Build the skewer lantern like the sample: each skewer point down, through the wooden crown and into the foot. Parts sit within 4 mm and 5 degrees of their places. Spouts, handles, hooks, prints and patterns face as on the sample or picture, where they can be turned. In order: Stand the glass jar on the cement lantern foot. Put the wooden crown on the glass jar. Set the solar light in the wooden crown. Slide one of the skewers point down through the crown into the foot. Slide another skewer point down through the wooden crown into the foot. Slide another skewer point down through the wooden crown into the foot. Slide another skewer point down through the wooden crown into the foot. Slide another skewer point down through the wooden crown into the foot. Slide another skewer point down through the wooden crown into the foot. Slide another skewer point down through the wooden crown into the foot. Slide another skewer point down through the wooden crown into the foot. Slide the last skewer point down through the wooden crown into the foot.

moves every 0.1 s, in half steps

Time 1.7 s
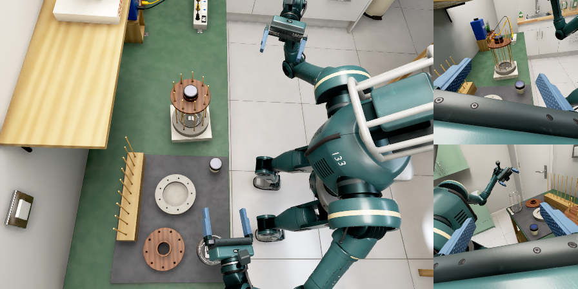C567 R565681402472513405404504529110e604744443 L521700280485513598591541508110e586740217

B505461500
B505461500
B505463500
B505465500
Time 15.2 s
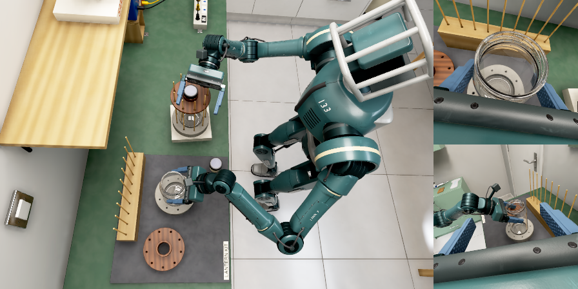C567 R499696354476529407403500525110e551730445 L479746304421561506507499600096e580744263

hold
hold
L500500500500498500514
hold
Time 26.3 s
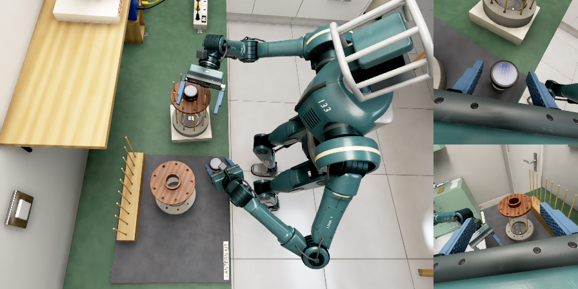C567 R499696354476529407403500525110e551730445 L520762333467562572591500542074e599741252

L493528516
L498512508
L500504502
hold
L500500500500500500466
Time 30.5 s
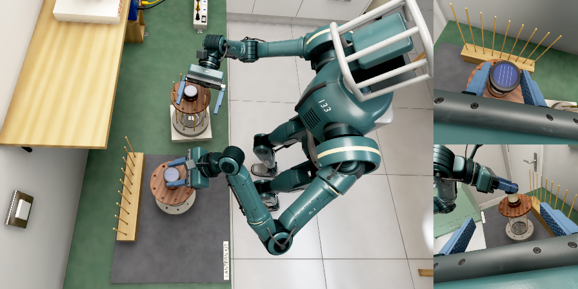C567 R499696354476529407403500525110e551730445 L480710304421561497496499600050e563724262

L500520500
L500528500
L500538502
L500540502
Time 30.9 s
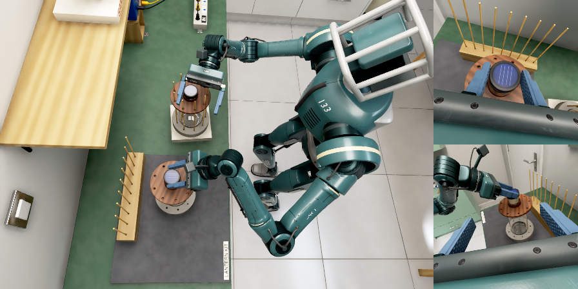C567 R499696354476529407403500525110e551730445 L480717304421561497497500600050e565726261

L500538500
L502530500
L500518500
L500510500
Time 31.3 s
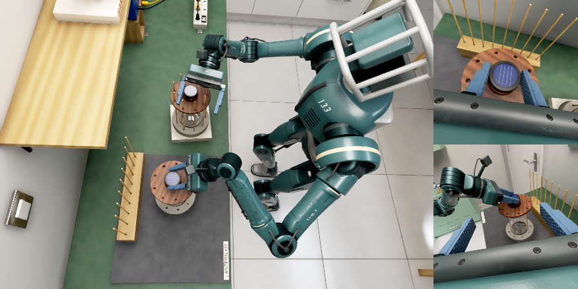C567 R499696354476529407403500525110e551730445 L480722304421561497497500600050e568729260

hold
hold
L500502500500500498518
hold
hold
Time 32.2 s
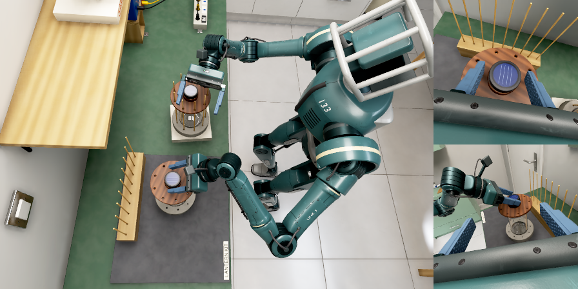C567 R499696354476529407403500525110e551730445 L480723304422562497497500600068e568729261

L498474506
L485464517500504502460
L464464536500510502460
L442472554500516500460
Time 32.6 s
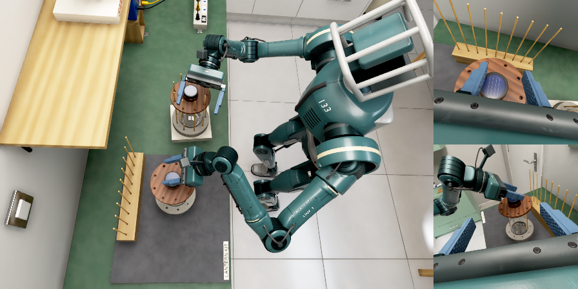C567 R499696354476529407403500525110e551730445 L475716310421561501501500600054e563726264

L426482565500518500460
L417488571500520502468
L415488573502520504500
L415490571502520504500
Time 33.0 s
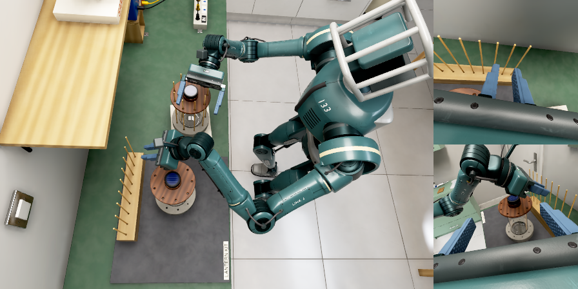C567 R499696354476529407403500525110e551730445 L460713323421561511514499599023e551722277

L417490571500520502500
L426492563500516502500
L443492548500512502500
L464496530500508502500
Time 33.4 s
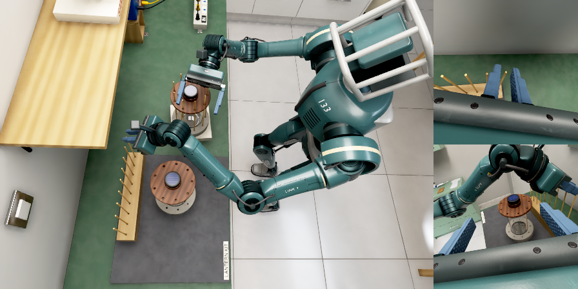C567 R499696354476529407403500525110e551730445 L443711336423560521526499596018e543715291

L483498513
L496500502
hold
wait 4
L498500498
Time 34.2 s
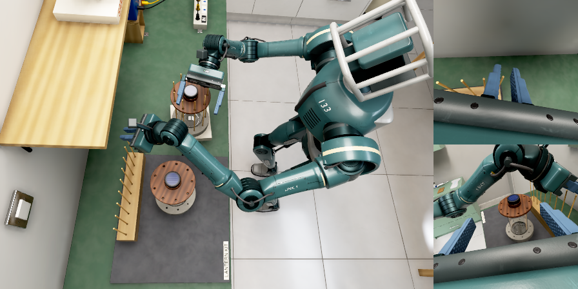C567 R499696354476529407403500525110e551730445 L442711337423560522527499596018e542714292

hold
L500500500
hold
L500502500
L496510500
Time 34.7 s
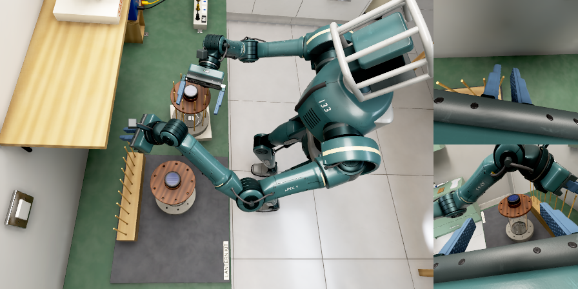C567 R499696354476529407403500525110e551730445 L442712337423560522527499596018e542714292

L494520502
L494532504
L496536502502502502500
L498532502
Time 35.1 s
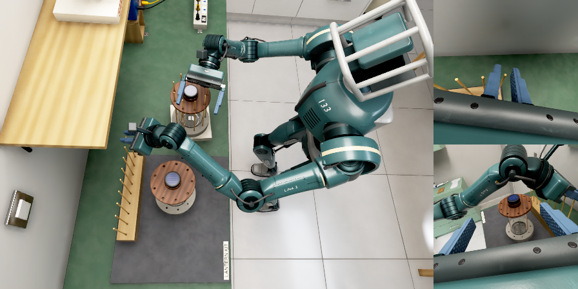C567 R499696354476529407403500525110e551730445 L441718337423559523528499596018e543717292

L498522500500500500500
L500512502
hold
L500500500
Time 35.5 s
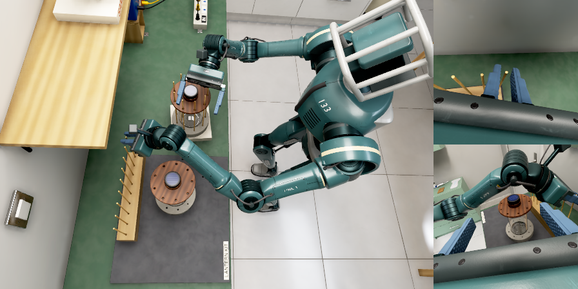C567 R499696354476529407403500525110e551730445 L441720337423559523527499596018e543719292

L500500498500500500482
L500500500
hold
hold
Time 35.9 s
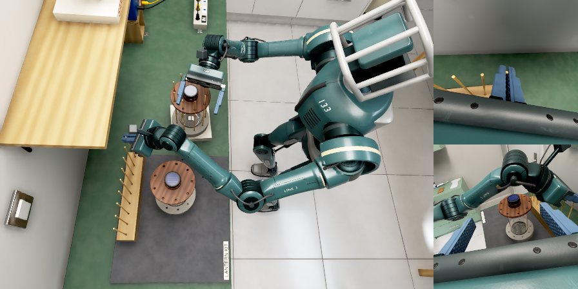C567 R499696354476529407403500525110e551730445 L441720337423559523527499596003e543719292

L500496500
L500476500
L500452500
L502424500e487464511
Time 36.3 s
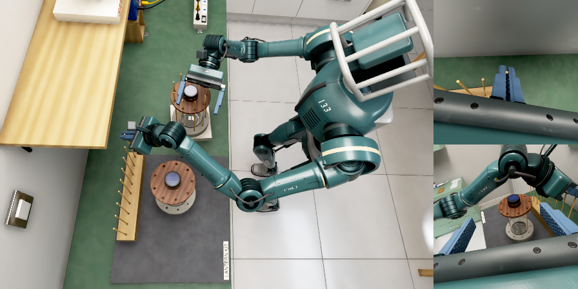C567 R499696354476529407403500525110e551730445 L441714337423559523527499596003e542716293

L504404496e485452513
L511398487500498500500
L522402475500496500500
L535410460500492500500
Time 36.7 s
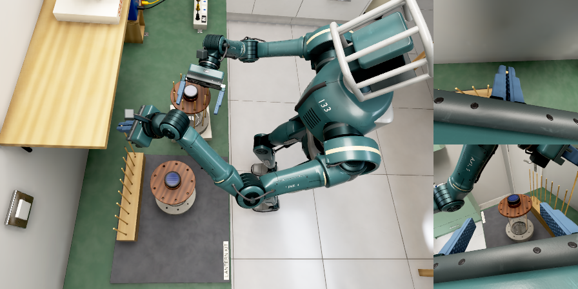C567 R499696354476529407403500525110e551729445 L444692334422559521526499597003e540706293

L543418449500490500500
L550422443500490498500
L550422441500492498500
L550422441500490498500
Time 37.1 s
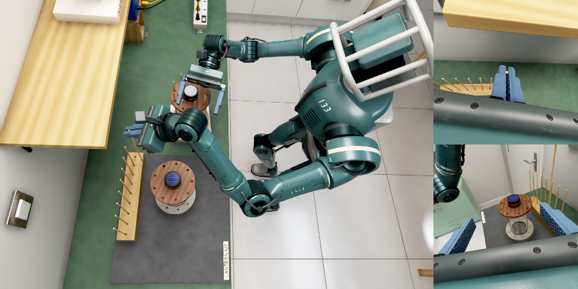C567 R499696354476529407403500525110e551730445 L453678323421559517520499598003e541698286

L550424441500490498500
L548434445500490500500
L541452452500492500500
L528490468e507506484
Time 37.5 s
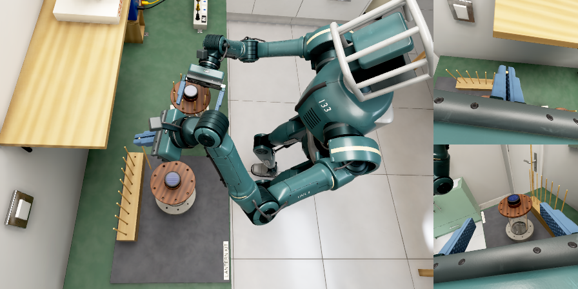C567 R499696354476529407403500525110e551730445 L465663311420560511513498599003e544691280

L515522483498498498500e507522484
L504536492e507526484
L500528498500498500500e504520492
L500518500
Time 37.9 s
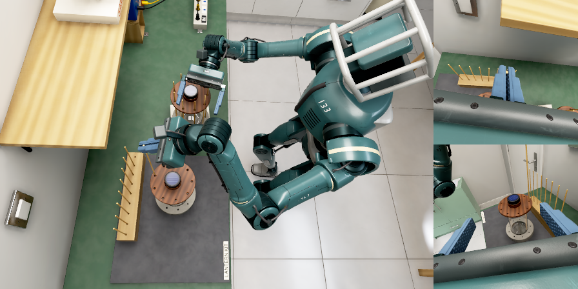C567 R499696354476529407403500525110e551730445 L466669309421560510511499599003e545696277

hold
hold
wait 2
L498502500
L498504500
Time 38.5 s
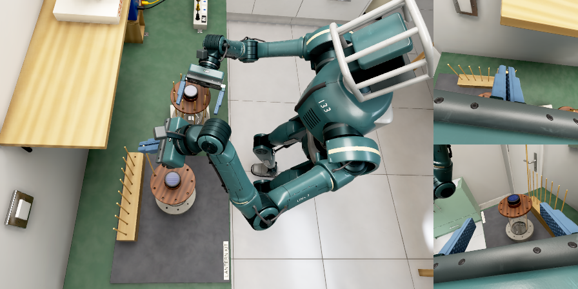C567 R499696354476529407403500525110e551730445 L466670309421560510511499599003e545697277

L498510498
L500522498
L500536498
L500558500
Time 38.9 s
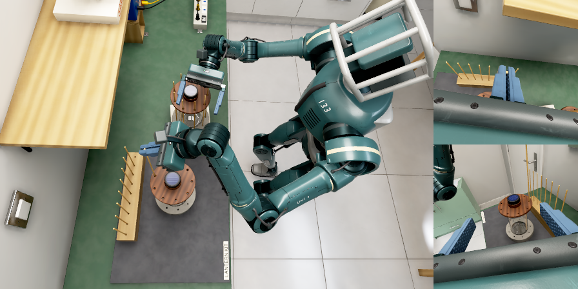C567 R499696354476529407403500525110e551730445 L466674309421560510511499599003e546700276

L498580500500500498500
L498596500
L500602500
L500602498
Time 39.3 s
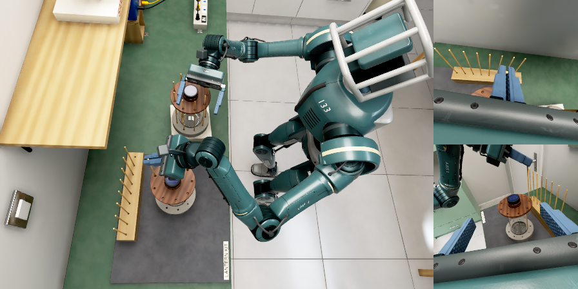C567 R499696354476529407403500525110e551730445 L465696309421561509511499599003e551712271

L500598500
L500586500e529552490
L500572500
L500556500
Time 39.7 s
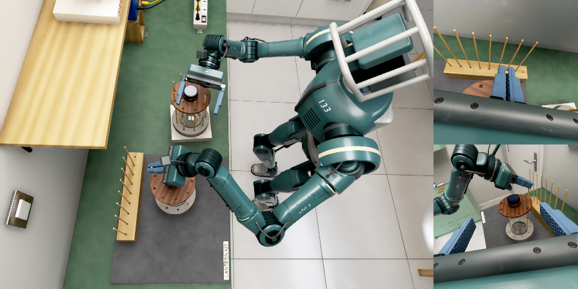C567 R499696354476529407403500525110e551730445 L465713309421561509511499599003e557723268

L500542500
L500530500
L500522500
L500512500
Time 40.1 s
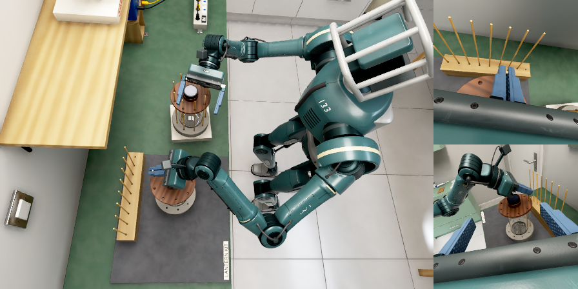C567 R499696354476529407403500525110e551730445 L465719309421560509511499599003e560726267

hold
hold
L500502500500500500515
hold
hold
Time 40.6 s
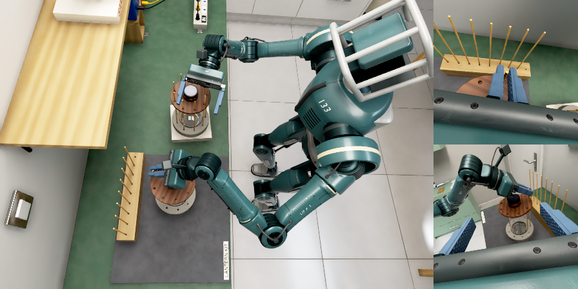C567 R499696354476529407403500525110e551730445 L465719309421560509511499599009e560727267

hold
hold
hold
L500490500
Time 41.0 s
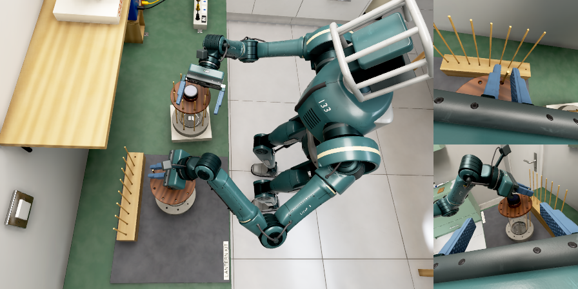C567 R499696354476529407403500525110e551730445 L465719309421560509511499599018e560727267

L500472502
L489460509500502500500
L477458521500504500500
L460468534500506502500
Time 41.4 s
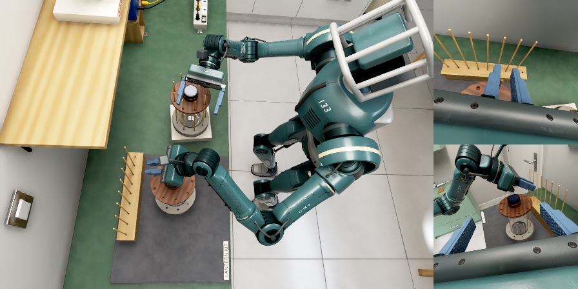C567 R499696354476529407403500525110e551730445 L463712311421560510512499599018e556723270

L443484549500508502500
L432498558500510502500
L430504560500510504500
L439504552500508504500
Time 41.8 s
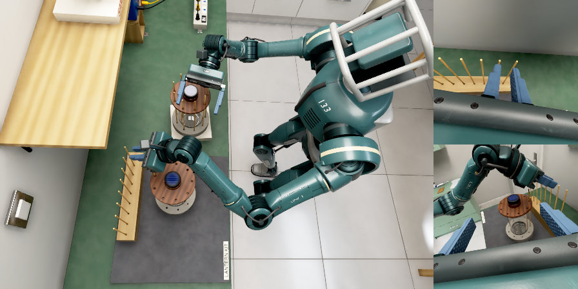C567 R499696354476529407403500525110e551730445 L449711322421559516519499598018e547719281

L453502541500508502500
L470502526
L485502511
L496500502500500502500
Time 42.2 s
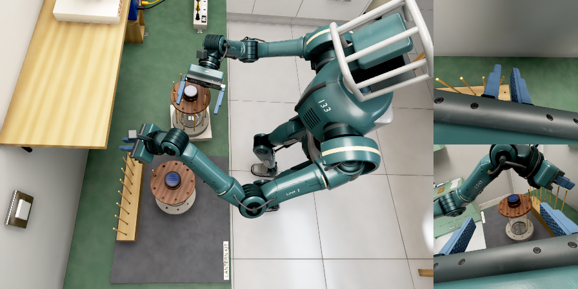C567 R499696354476529407403500525110e551730445 L442711328421559519523499597018e544716288

hold
hold
L498510500
L496520500
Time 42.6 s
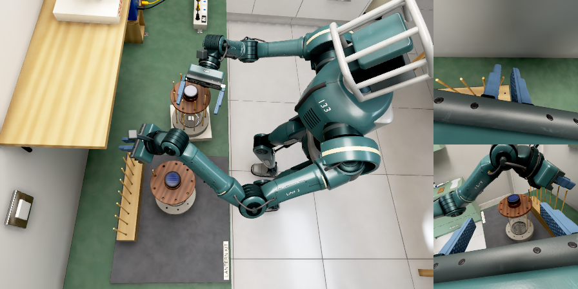C567 R499696354476529407403500525110e551730445 L442712328421558519523500597018e544716288

L494532500
L494536500
L496534502
L498524500
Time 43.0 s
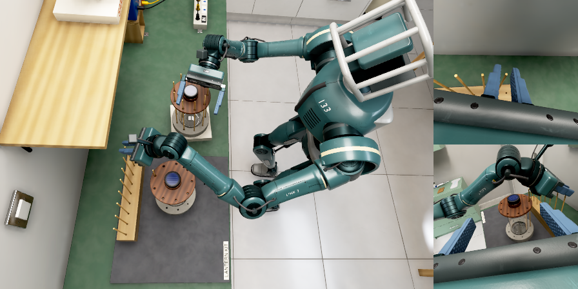C567 R499696354476529407403500525110e551730445 L441719328421558519523500597018e545719288

L500512500
hold
hold
L500500500500500500482
hold
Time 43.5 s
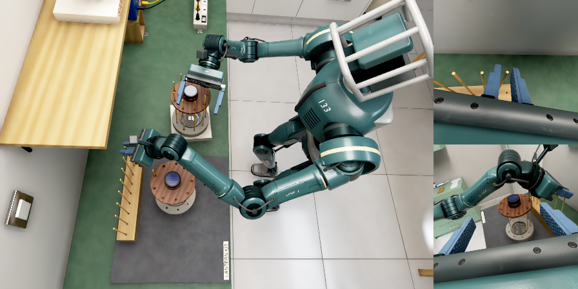C567 R499696354476529407403500525110e551730445 L441720328421558519523500597016e545720288

hold
hold
L500496500
L502478500
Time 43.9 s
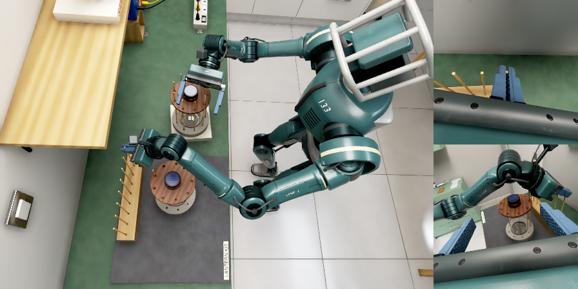C567 R499696354476529407403500525110e551730445 L441720328421558519523500597003e545720288

L502452500
L502422500
L504402498
L513398487500498500500
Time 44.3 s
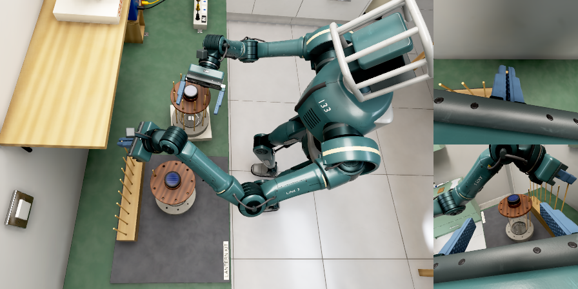C567 R499696354476529407403500525110e551730445 L441708328421558519523500597003e542712289

L524402473500494500500e492454496
L535412456500492500500e499464484
L544418445500490498500
L548422437500488498500
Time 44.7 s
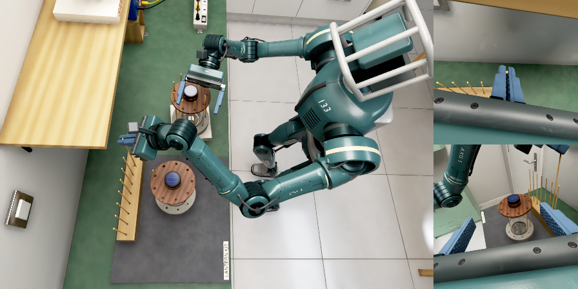C567 R499696354476529407403500525110e551730445 L449686320420559515518499598003e542704285

L550422435500488498500
L550422437500490498500
L550424439500490498500
L546436443500490498500
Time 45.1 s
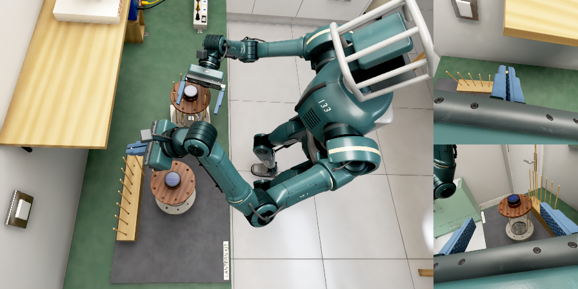C567 R499696354476529407403500525110e551730445 L458671308420559509511499599003e544695279

L541452448500490498500
L528488464
L515520479500496500500
L505534490
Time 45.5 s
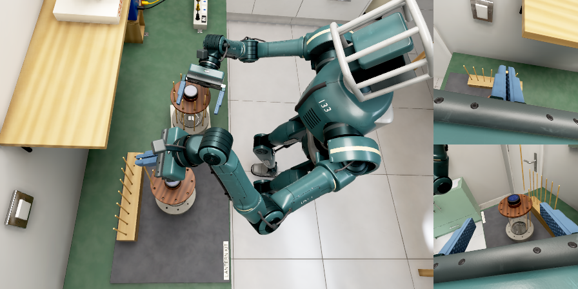C567 R499696354476529407403500525110e551730445 L466666299420560505505499600003e547694273

L500528498
L500516502
hold
hold
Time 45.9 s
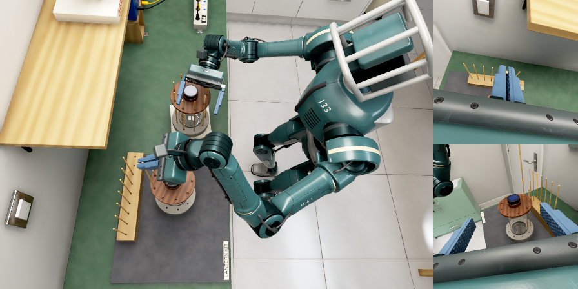C567 R499696354476529407403500525110e551730445 L466669298420560504504499600003e548697272

hold
L500506500
L500514500
L498528498
L498542498
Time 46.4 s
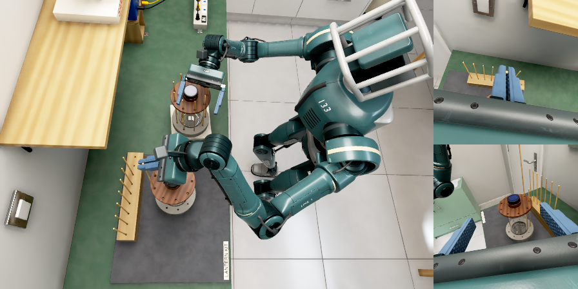C567 R499696354476529407403500525110e551730445 L466672298420560504504499600003e549699271

L500564500e511546491
L500582500
L498596500498500498500
L498600498
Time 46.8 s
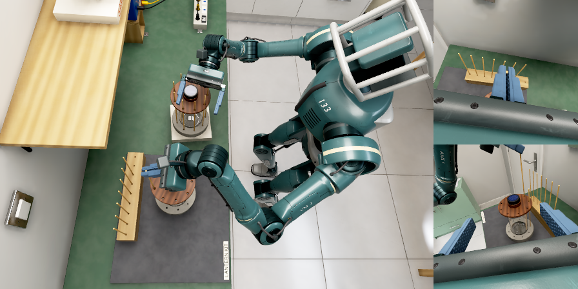C567 R499696354476529407403500525110e551730445 L466689298420560504504499600003e553710268

L500600500500500500500
L500596500
L500582500
L500570500
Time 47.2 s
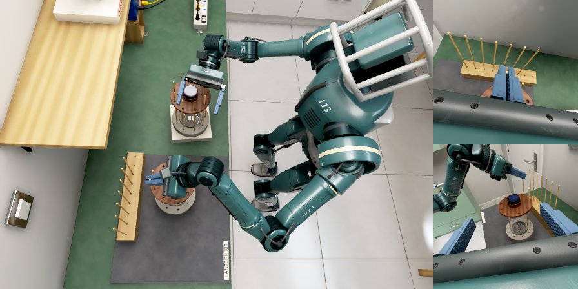C567 R499696354476529407403500525110e551730445 L466709298420560503504500600003e560721264

L500554500
L500542500
L502530500
L500520500
